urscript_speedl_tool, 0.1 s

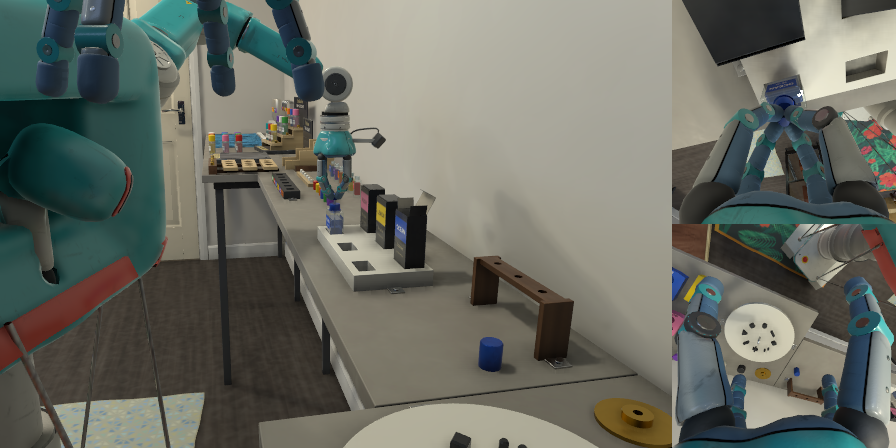R -86 -3 298, 0 100 0, 15 0 99, 126, tips 0 -73 123, 72 0 123, 0 72 123, -72 0 123. L 0 213 1069, 1 100 -2, 67 -2 -74, 6, tips 0 10 123, 10 0 124, 0 -10 123, -10 0 124. Base. Camera 321, 0 25 97, 100 -1 0

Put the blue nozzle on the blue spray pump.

speedl(in_tool([0.000, 0.000, 0.000, 0.00, 0.00, 0.00]), a=5) # right
rq_move(0) # right
set_thumb([0.000, 0.000, 0.000]) # right
set_index([0.000, 0.000, 0.000]) # right
set_middle([0.000, 0.000, 0.000]) # right
set_ring([0.000, 0.000, 0.000]) # right
speedl(in_tool([-0.006, -0.002, 0.012, 0.00, 0.00, 0.00]), a=5) # left
rq_move(255) # left
set_thumb([0.000, -0.020, -0.010]) # left
set_index([-0.020, 0.000, -0.020]) # left
set_middle([0.000, 0.020, -0.020]) # left
set_ring([0.020, 0.000, -0.020]) # left
set_base([0.000, 0.000, 0.00])
